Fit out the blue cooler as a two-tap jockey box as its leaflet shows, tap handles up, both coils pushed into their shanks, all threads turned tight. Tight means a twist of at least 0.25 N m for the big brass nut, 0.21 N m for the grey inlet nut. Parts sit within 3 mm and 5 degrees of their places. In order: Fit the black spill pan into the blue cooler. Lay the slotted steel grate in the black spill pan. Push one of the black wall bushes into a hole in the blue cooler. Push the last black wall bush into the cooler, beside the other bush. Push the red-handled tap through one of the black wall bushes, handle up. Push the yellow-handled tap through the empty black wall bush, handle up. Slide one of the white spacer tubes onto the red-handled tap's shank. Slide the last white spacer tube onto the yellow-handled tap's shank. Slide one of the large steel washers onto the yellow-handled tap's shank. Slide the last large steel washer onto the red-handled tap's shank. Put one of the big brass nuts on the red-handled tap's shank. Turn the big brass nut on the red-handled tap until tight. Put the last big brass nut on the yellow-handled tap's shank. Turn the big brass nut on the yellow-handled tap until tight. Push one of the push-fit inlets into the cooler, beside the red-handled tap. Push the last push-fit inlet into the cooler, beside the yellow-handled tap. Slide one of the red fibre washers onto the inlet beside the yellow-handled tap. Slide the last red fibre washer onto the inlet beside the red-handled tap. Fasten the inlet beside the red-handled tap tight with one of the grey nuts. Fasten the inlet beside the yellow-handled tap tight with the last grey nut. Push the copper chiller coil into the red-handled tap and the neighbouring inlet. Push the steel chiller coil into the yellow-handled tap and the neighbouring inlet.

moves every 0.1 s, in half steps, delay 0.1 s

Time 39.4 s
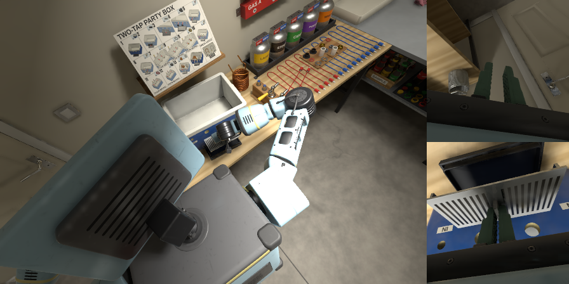C562 R474735377482591538410500456005e555657361 L327699282467587537406465498018e334675189

hold
R497506501
R495528506
R491554511
R489566515502502501500
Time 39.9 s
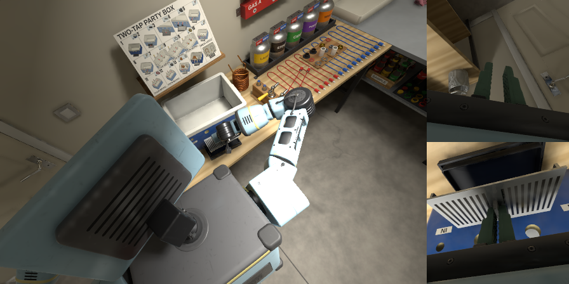C562 R473739377482591538410500456005e553660362 L327699282466587537406465498018e334675189

R492564514
R494554508
R497544503
R500526500
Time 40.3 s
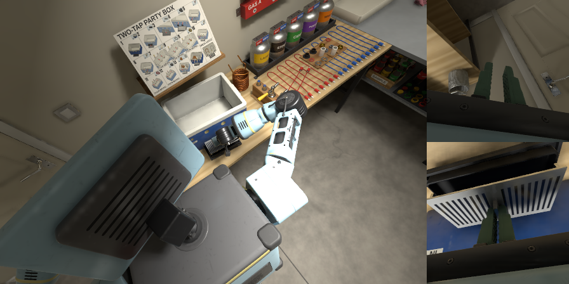C562 R471752380482591538410500457005e548666364 L327699282467587537406465498018e334675189

hold
hold
hold
hold
R498502499499498502500
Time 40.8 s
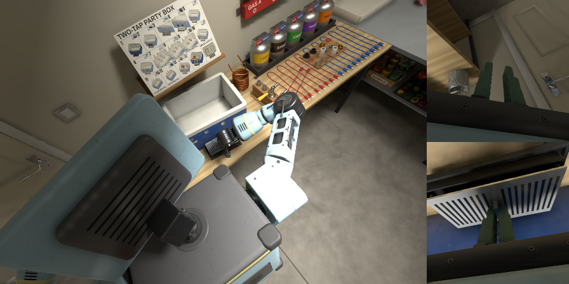C562 R471755380482590538410500457005e548666364 L327699282467587537406465498018e334675189

R497506501
R500508500
R500510500
R500510500e492500503
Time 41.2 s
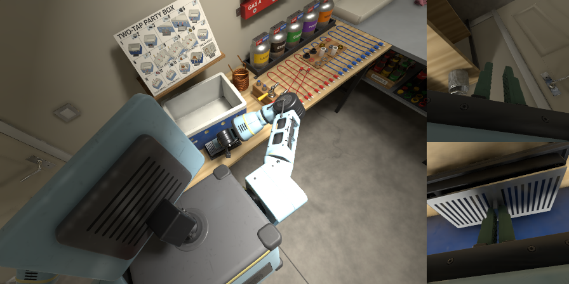C562 R471756380481590538410499456005e548667364 L327699282467587537406465498018e334675189

R500510500
R500510500
R502512501
R500500500
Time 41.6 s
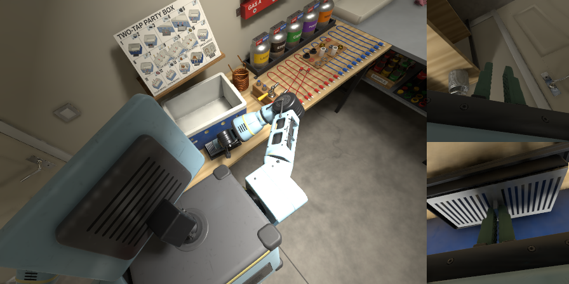C562 R471757380480590538410498456005e547667364 L327699282466586537406465498018e334675189

hold
hold
R502500501
hold
hold
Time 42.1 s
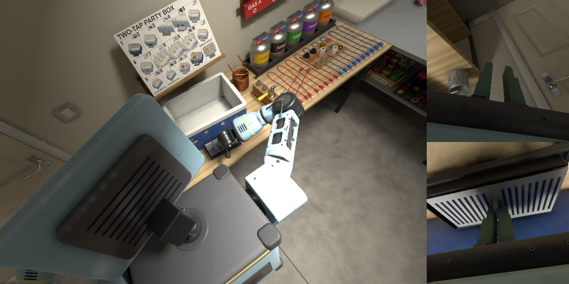C562 R471757380480590538410499456005e547667364 L327699282467587537406465498018e334675189

R502498501
R502496501
R501496503501500498500
R500500504
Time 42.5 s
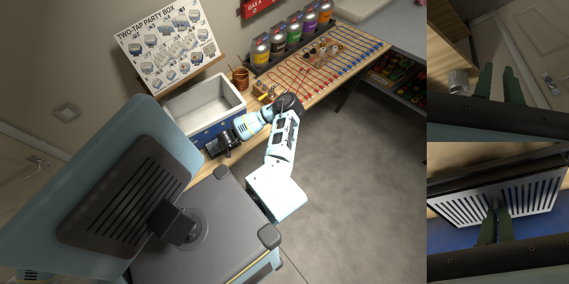C562 R471757380481590538410500456005e547667364 L327699282467587537406465498018e334675189

R500504504501502498500
R501510503
R500512500501500498500
R500512500
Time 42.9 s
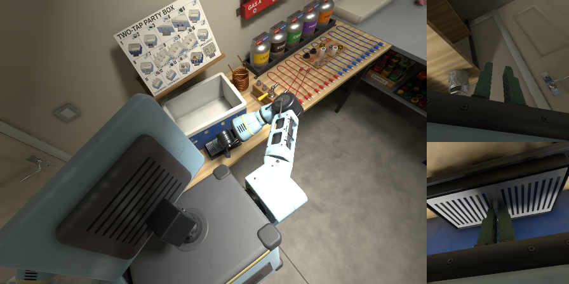C562 R471758381482590539410501457005e546667365 L327699282466587537406465498018e334675189

R500500500
hold
R500500500
hold
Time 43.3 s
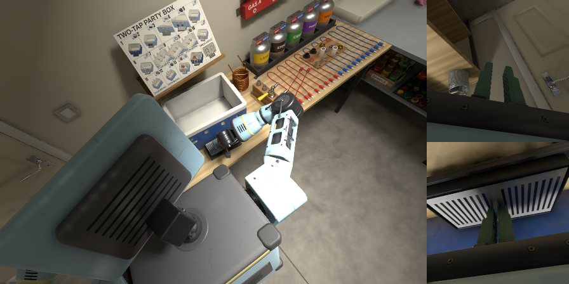C562 R471758381482590539410501457005e546667365 L327699282467587537406465498018e334675189

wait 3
R501498498
hold
R499498497
hold
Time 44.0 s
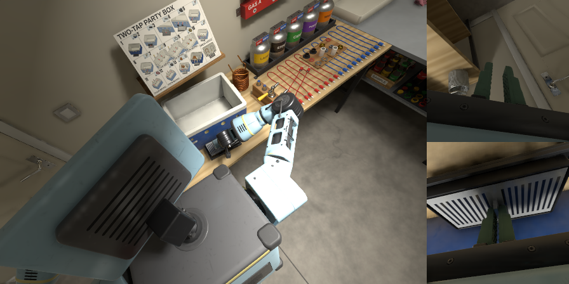C562 R471758380482590539410501457005e546667365 L327699282467587537406465498018e334675189

R500500500
hold
hold
R500500500500500500516
hold
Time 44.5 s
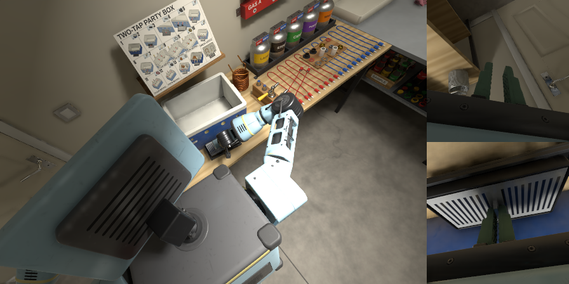C562 R471758380482590539410501456014e546667365 L327699282466587537406465498018e334675189

hold
hold
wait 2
R502474496
R504448491
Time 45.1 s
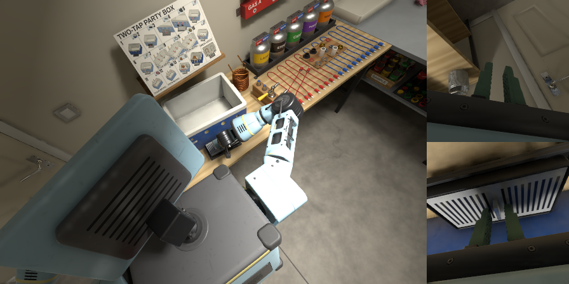C562 R471757380482591539410501456021e547667364 L327699282467587537406465498018e334675189

R516432474
R528434453
R542456431
R548486425
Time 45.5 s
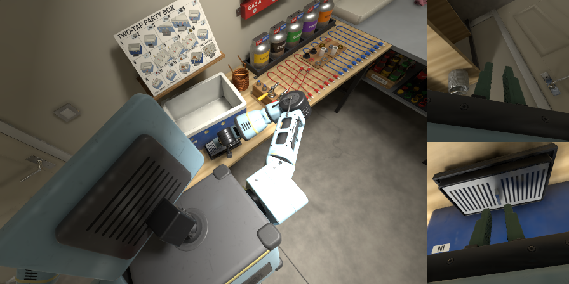C562 R477743371482590539410501456021e557663360 L327699282467587537406465498018e334675189

R532500449e526502486
hold
R500500500
hold
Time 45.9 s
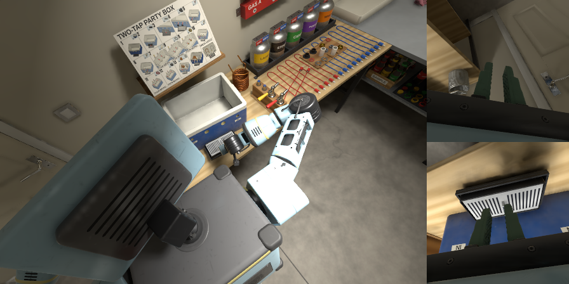C562 R481743364482590539410501456021e560663358 L327699282466586537406465498018e335675189

hold
B500499500
B499497501
B499495501
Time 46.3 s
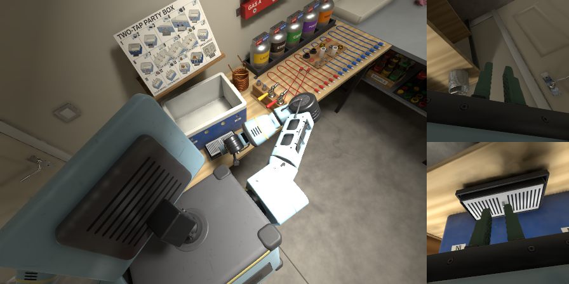C562 R481743364482590539410501456021e561663358 L327699282467587537406465498018e335675189

B499493501
B499492502
B498490502
B497488503
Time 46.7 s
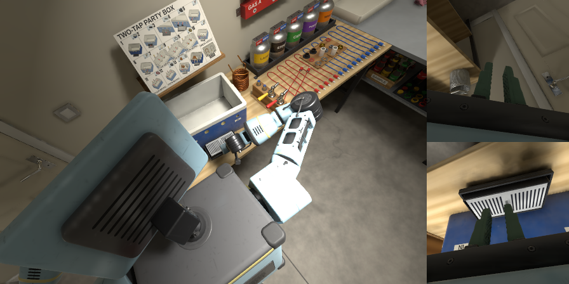C562 R484743366482590539410501456021e563663360 L330699283466587537406465497018e339675190

B497486503
B497484503
B497482503
B496480504
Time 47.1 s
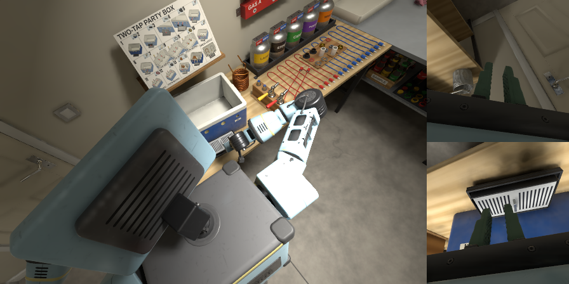C562 R489743368481590538411501455021e569663364 L335699284466587537406465496018e346675191

B496479505
B496477505
B496475505
B495474506
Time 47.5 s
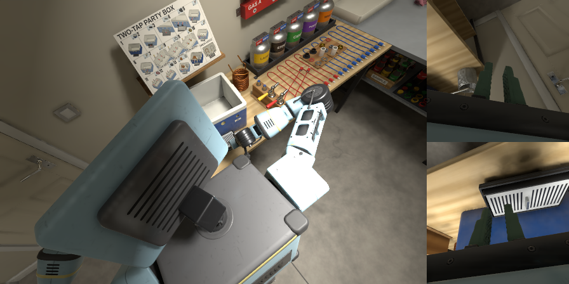C562 R496743372481590538411501454021e576663369 L344699286466587536407465495018e356675193

B495473506
B494471506
B494470506
B494468507
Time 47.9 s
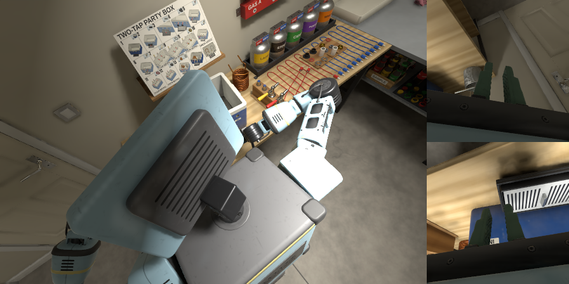C562 R505743377480590538412501452021e586663376 L355699288465587536407465493018e369675196

B494467507
B494466507
B494465507
B493464508
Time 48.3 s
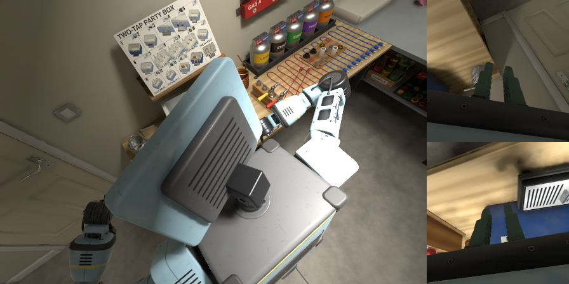C562 R516743383479590537413501450021e597663384 L367699291464587535407465491018e383675199

B493463508
B493462508
B493462508
B493461509
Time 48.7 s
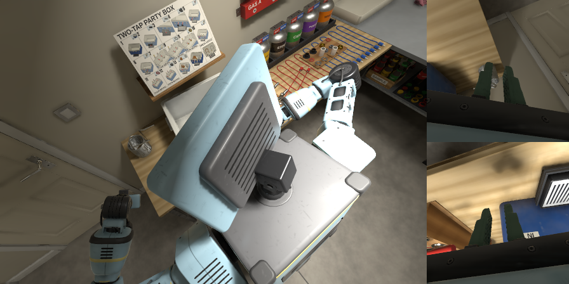C562 R529743391478590537414501448021e609663393 L383699296463587534407465489018e400675203

B493460509
B493459508
B492459508
B492459509
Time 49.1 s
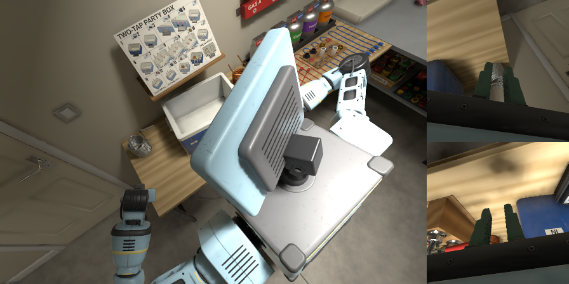C562 R542743400477590536416501446021e621663403 L399699300462587533407465486018e418675208

B492459509
B493459509
B493459509
B493459509
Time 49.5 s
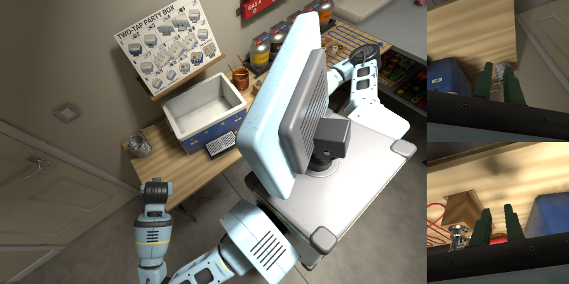C562 R553743407477590536417501444021e634663414 L412699304461586532408465484018e435675214

B492459508
B492459508
B492460509
B493460509
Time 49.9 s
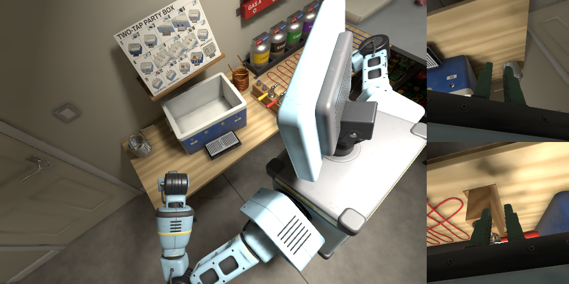C562 R566743416476590535419501442021e646663425 L428699310461586531408465482018e453675220

B493461508
B493462508
B493462508
B493463508
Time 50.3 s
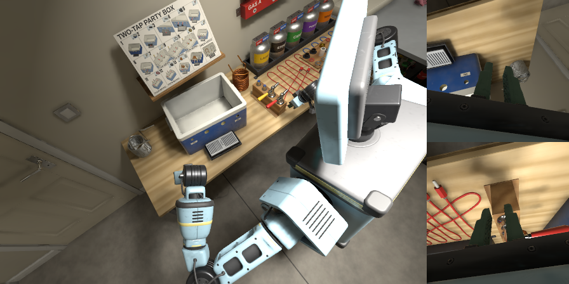C562 R577743425475590534420501440021e657663436 L442699315460587530409465480018e470675226

B493464508
B494465507
B494465507
B494467507
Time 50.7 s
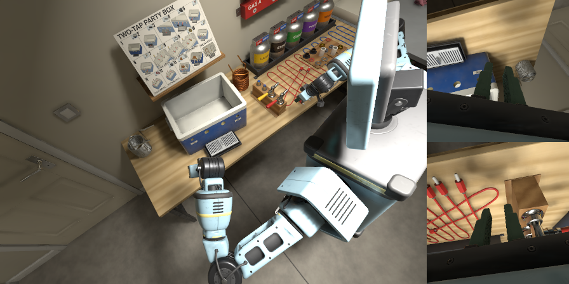C562 R589743435474590534422501438021e668663446 L456699321459587529409465477018e484675232

B494468507
B494470506
B494471506
B495472506
